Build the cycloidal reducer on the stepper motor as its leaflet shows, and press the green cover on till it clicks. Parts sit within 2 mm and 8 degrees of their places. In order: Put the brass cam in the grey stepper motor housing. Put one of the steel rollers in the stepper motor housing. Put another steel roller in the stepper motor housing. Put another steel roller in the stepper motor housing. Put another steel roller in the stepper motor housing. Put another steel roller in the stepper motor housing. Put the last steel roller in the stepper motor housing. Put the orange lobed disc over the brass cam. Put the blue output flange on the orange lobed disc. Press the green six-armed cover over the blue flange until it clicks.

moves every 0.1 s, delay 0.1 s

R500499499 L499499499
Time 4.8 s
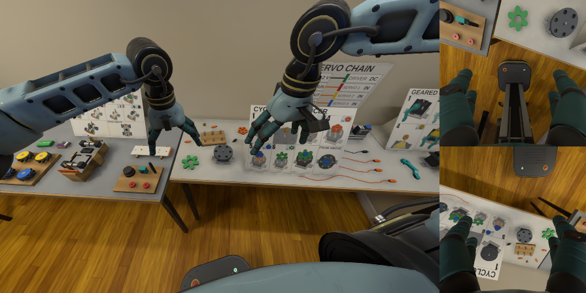C549 R539571314500600500404500473112t519434631i519566631m481566631r481434631e602504272 L471584323500600500596500528112t519566631i519434631m481434631r481566631e413541275

B501500497
B503501490
L500500499 B506502479
R499500499 B510503468
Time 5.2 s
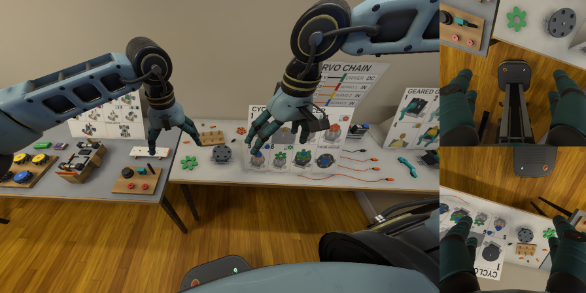C549 R539571314500600500404500473112t519434631i519566631m481566631r481434631e601504273 L471584324500600500596500528112t519566631i519434631m481434631r481566631e412541275

B514504459
B516505450
B518505441
B521505434
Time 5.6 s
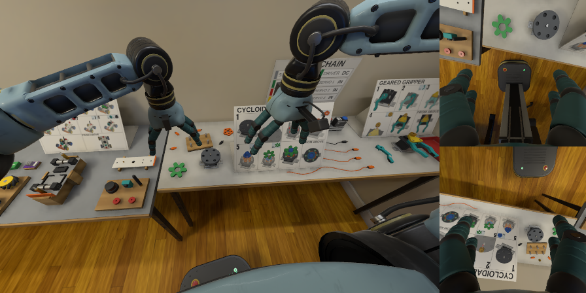C549 R538571314500600500404500473112t519434631i519566631m481566631r481434631e601504274 L471585324500600500596500528112t519566631i519434631m481434631r481566631e412541272

B523506428
B525507423
B526507420
B526506418
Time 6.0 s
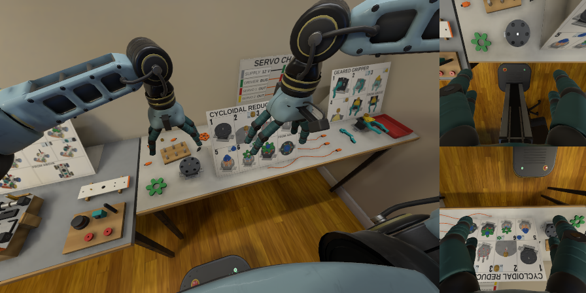C549 R538571314500600500404500473112t519434631i519566631m481566631r481434631e601504274 L471584324500600500596500528112t519566631i519434631m481434631r481566631e412541272

B526506417
B526507418
L501499498 B525507421
B524506425
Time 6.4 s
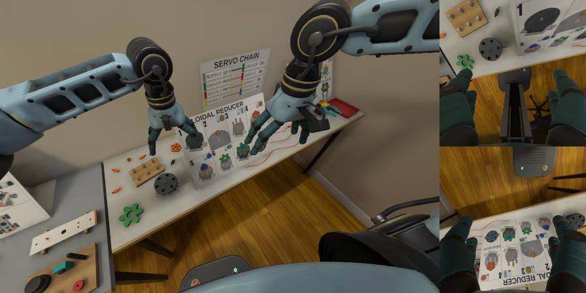C549 R538571314500600500404500473112t519434631i519566631m481566631r481434631e601504274 L471584323500600500596500528112t519566631i519434631m481434631r481566631e412541271

B523505430
B520505436
B518505443
B515505452
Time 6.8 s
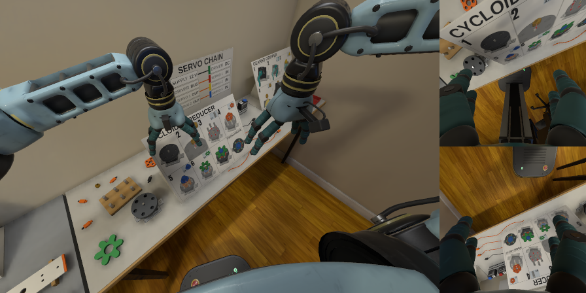C550 R539571314500600500404500473112t519434631i519566631m481566631r481434631e601504273 L471585323500600500596500528112t519566631i519434631m481434631r481566631e412541272

B512504462
B509503472
B506501482
B502500492
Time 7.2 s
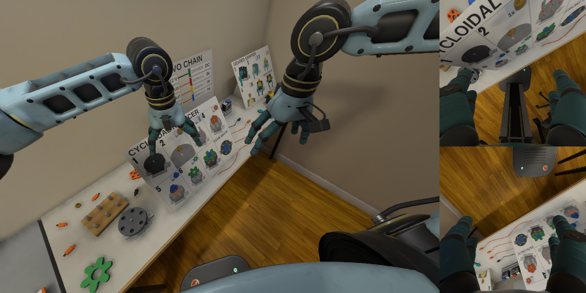C549 R539571314500600500404500473112t519434631i519566631m481566631r481434631e602504272 L471584323500600500596500528112t519566631i519434631m481434631r481566631e412541274

hold
hold
hold
hold
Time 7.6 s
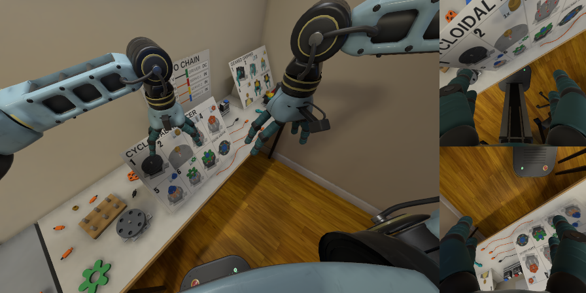C549 R538571314500600500404500473112t519434631i519566631m481566631r481434631e602504272 L471584323500600500596500528112t519566631i519434631m481434631r481566631e412541275

hold
hold
hold
hold
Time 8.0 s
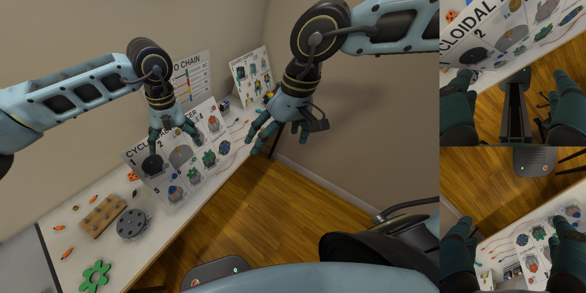C549 R538571314500600500404500473112t519434631i519566631m481566631r481434631e602504272 L471585323500600500596500528112t519566631i519434631m481434631r481566631e413541275

L489503491t500488500i500512500m500512500r500488500
L476508483500501500500
L460514471500502500500t500489500i500511500m500511500r500489500
L448517461500504500500t500489499i500510499m500510499r500489499
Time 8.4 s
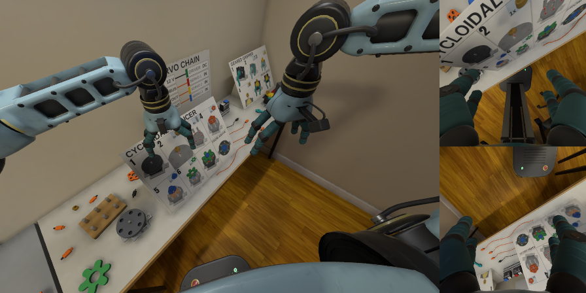C549 R538571314500600500404500473112t519434631i519566631m481566631r481434631e601504272 L467586321500600500596500527095t519555631i519444632m481444632r481556631e410542274

L438520454500505500500t500489500i500511500m500511500r500489500
L433523452500506500500t500489500i500511500m500511500r500489500
L429527455499506500500t500488500i500512500m500512500r500488500
L427530459499506500500t500488500i500511500m500511500r500488500
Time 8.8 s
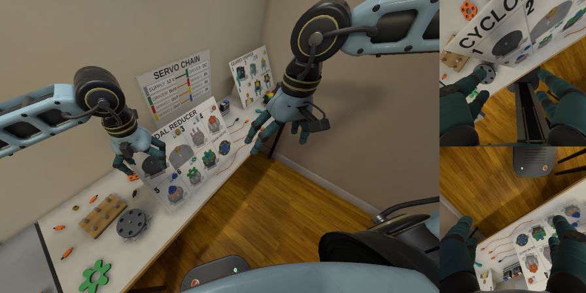C549 R539571314500600500404500473112t519434631i519566631m481566631r481434631e602504272 L449592308500600501598499522070t519542631i519456631m481456631r481544631e394546260

L425534467499506501500t500488500i500511500m500511500r500489500
L423538474499506501500t500488500i500512500m500512500r500488500
L423542483499506501500t500493500i500512500m500512500r500488500
L423544490499506501500t500495500i500507500m500507500r500495500
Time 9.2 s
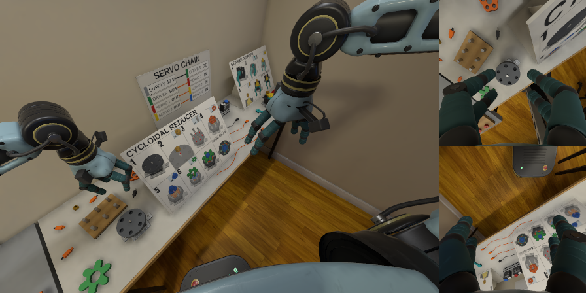C549 R539571314500600500404500473112t519434631i519566631m481566631r481434631e602504273 L429601299501600501599499516045t519528631i519468631m481468631r481532631e381552239

L424546495499507501500t500496500i500506500m500506500r500494500
L424547498500507501500t500496499i500506499m500506499r500494499
L424548499500507501500t500488496i500518494m500518494r500482494
L423548498501507501500t500499500i500501500m500501500r500499500e498504486
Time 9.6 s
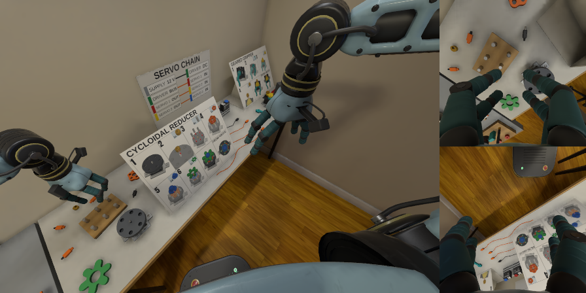C549 R539571314500600500404500473112t519434631i519566631m481566631r481434631e602504273 L403617297501600500600499508027t519521631i519478631m481478631r481522631e379556225

L423547497501508501500t500503501i500497501m500497501r500503501
L423546496501508502500
L426543496501507502500
L432541496501507502500
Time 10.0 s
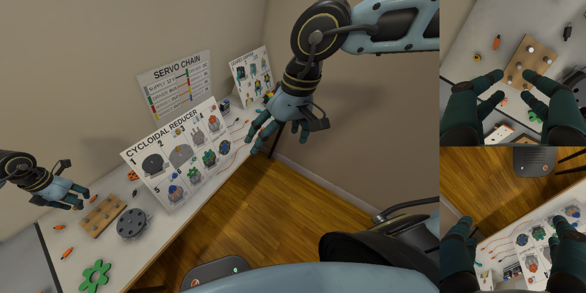C549 R539570314500600500404500473112t519434631i519566631m481566631r481434631e602504273 L380632296502600499600498500026t519521631i519479631m481479631r481521631e378557222

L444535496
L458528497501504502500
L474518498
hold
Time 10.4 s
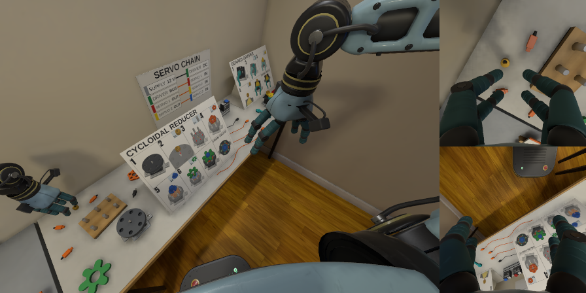C549 R539570314500600500404500473112t519434631i519566631m481566631r481434631e602504272 L364642295501600500600499495027t519522631i519478631m481478631r481522631e379560225

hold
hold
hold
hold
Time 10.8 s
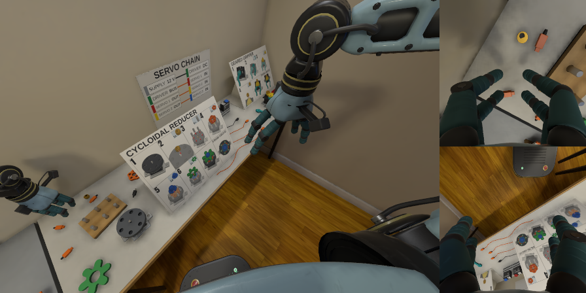C549 R539570314500600500404500473112t519434631i519566631m481566631r481434631e602504272 L360644295500600500600500494027t519522631i519478631m481478631r481522631e379561226

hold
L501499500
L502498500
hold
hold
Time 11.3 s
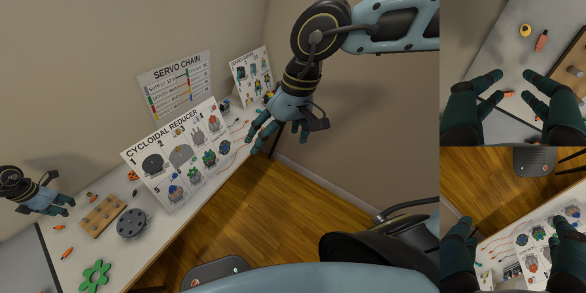C549 R539570314500600500404500473112t519434631i519566631m481566631r481434631e602504273 L360644295500600500600500494027t519522631i519478631m481478631r481522631e379561226

L501499499
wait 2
L509497495499490500500
L518494491499479500500
L528491487498464499500
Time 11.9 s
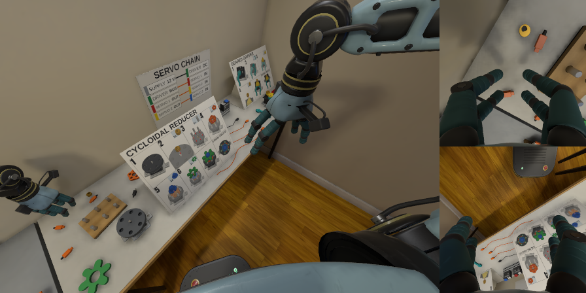C549 R539570314500600500404500473112t519434631i519566631m481566631r481434631e602504272 L361644295500600500600500496027t519522631i519478631m481478631r481522631e379561225

L534490486497452499500
L534492490496444498500
L530495495495439497500
L524497502495437496500
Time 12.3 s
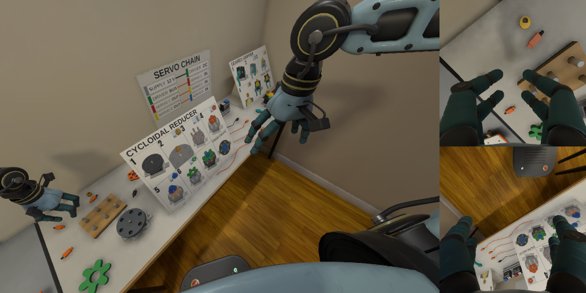C549 R539570314500600500404500473112t519434631i519566631m481566631r481434631e602504273 L370642291501600498592500539027t519522631i519478631m481478631r481522631e378560221

L518499507496436495500
L512499512496435494500e501499513
L507499515497435494500e502501511
L502499518498435493500e502502511
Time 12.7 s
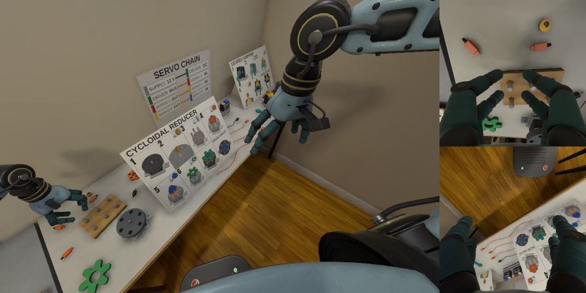C549 R539570314500600500404500473112t519434631i519566631m481566631r481434631e602504273 L376641292508600496547499588027t519522631i519478631m481478631r481522631e379560223

L499499520499436493500e502502507
L497500520501436493500e501503504
L496499519502436493500e500501500
L496499516503435494500
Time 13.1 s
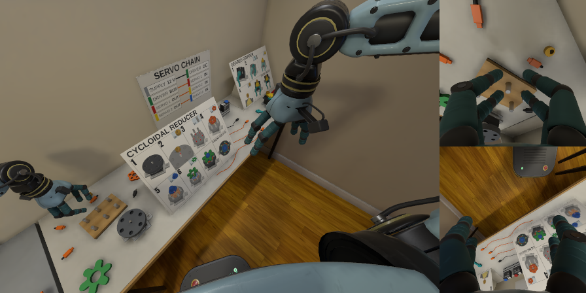C549 R539571314500600500404500473112t519434631i519566631m481566631r481434631e602504273 L377642299516599503479500598027t519522631i519478631m481478631r481522631e379561226

L496499514504435495500
L495500513505435496500
L494501512506436496500
L492502512507436497500
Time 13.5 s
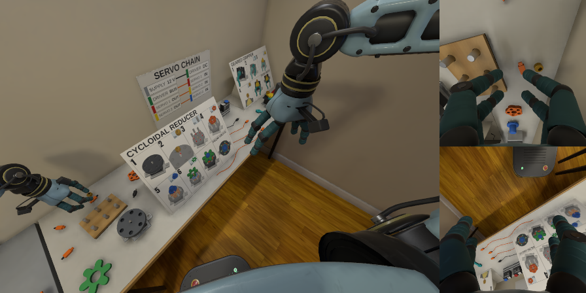C549 R539571314500600500404500473112t519434631i519566631m481566631r481434631e602504273 L375642304515598516427500568027t519522631i519478631m481478631r481522631e379561223

L491503513508436498500
L488504514508435500500
L487504515507435501500
L486503515507436501500e502502518
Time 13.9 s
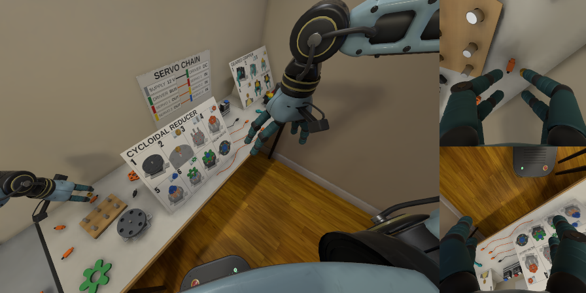C549 R539571314500600500404500473112t519434631i519566631m481566631r481434631e602504273 L372643308502596529400500506027t519522631i519478631m481478631r481522631e379561221

L487503514506439502500e504505523
L489503512504447503500e505506526
L492504508503456503500e505505523
L495503504502471502500e504505517
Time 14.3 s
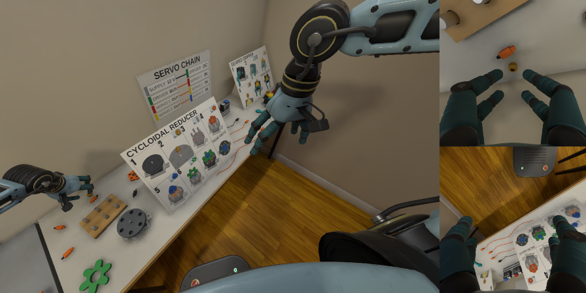C549 R539571314500600500404500473112t519434631i519566631m481566631r481434631e602504273 L367645313478594527422500437027t519522631i519478631m481478631r481522631e380563227

hold
L499499500
hold
hold
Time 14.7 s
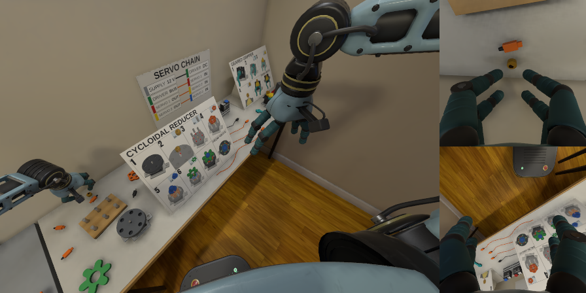C549 R539571314500600500404500473112t519434631i519566631m481566631r481434631e602504272 L365645314471593523439500420027t519522631i519478631m481478631r481522631e380564231

hold
L499507502
L497515504
L496520505
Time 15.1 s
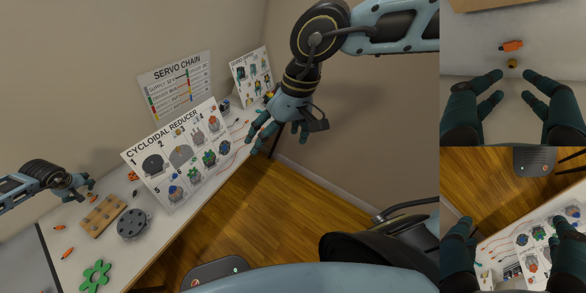C549 R539571314500600500404500473112t519434631i519566631m481566631r481434631e602504273 L365646314470593522440500420027t519522631i519478631m481478631r481522631e380564231

L496519504
L498515502
L499511501
hold
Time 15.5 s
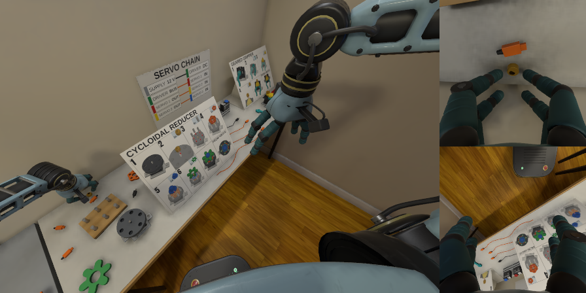C549 R539571314500600500404500473112t519434631i519566631m481566631r481434631e602504272 L363652316470593522440500420027t519522631i519478631m481478631r481522631e382566235

hold
hold
L500502499500499500500
hold
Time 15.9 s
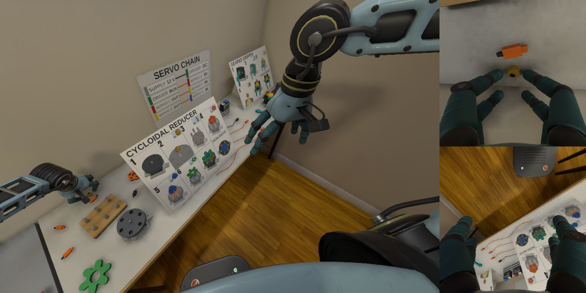C549 R538571314500600500404500473112t519434631i519566631m481566631r481434631e602504273 L363653316470593522440500420027t519522631i519479631m481478631r481522631e382567236

hold
hold
Lt500496500i500504500m500505500r500495500
hold
Lt500495500m500505500r500495500
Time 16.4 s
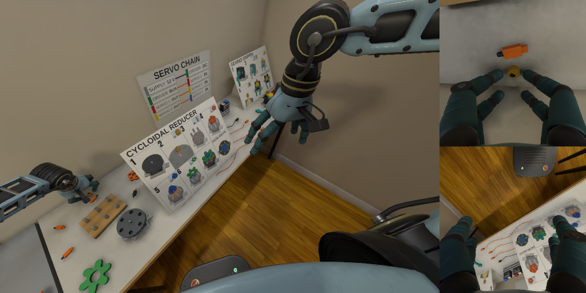C549 R538571314500600500404500473112t519434631i519566631m481566631r481434631e602504273 L363653316470593522441500419026t518521631i519479631m481480631r481520631e382567236

L500502498t500496500i500505500m500505500r500495500
Lt500496500m500505500r500495500
Lt500495500i500505500m500505500r500495500
Lt500495500i500505500m500505500r500495500
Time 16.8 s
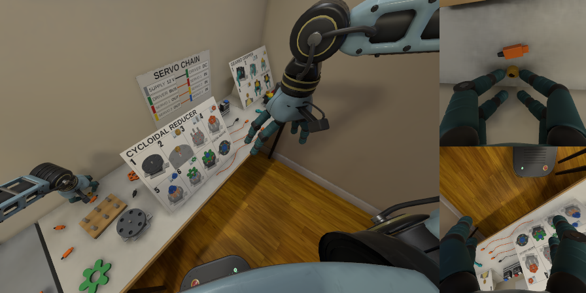C549 R538571314500600500404500473112t519434631i519566631m481566631r481434631e602504273 L363653316470593522441500419019t518516631i519482631m481486631r481514631e382567235

L500502498t500495500i500505500m500505500r500495500
Lt501500500i500501500m500505500r500495500
Lm500505500r500495500
Lt500501500m500505500r500495500
